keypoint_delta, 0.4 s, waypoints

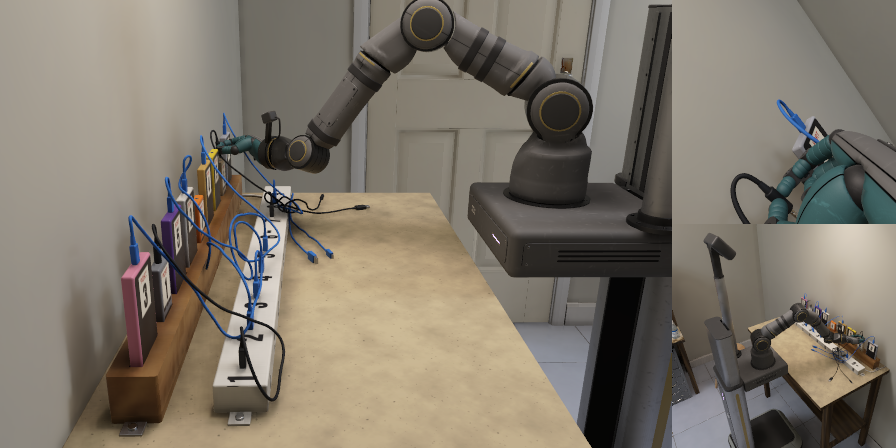R -240 271 1248, -99 11 -4, -4 2 100, 0, tips 14 30 90, 15 46 92, 6 38 52. Base. Camera 1243, 0 33 95, 100 -1 0

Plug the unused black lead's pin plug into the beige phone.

R499505500500501494500501503t501505498i501495497m500500500 B500500500
